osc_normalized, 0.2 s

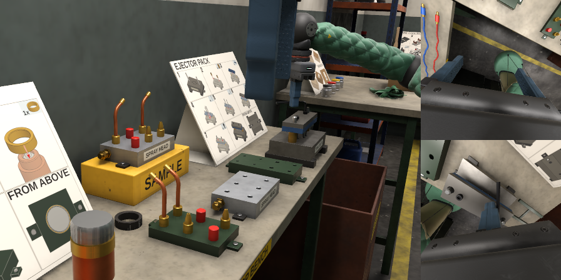R 558 -448 153, 0 0 -100, 61 -79 -1, 0. L 515 452 351, 0 0 -100, 0 -100 0, 110. Camera 465 835 403, 25 -93 -28, -96 -27 4

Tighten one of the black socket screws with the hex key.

[-0.037, 0.040, 0.023, 0.000, 0.000, 0.000, 1.00, 0.004, -0.002, -0.001, 0.000, 0.000, 0.000, -1.00]
